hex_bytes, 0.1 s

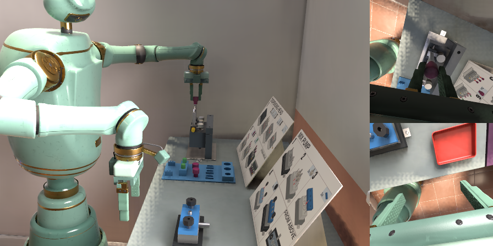R -125 450 824, 0 100 0, -8 0 -100, 110. L 58 382 1708, 0 100 0, 100 0 5, 26. Base. Camera 1404, 1 28 96, 100 -2 0

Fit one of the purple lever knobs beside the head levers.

8008008008008008000007FD804812800800800FF3800800800
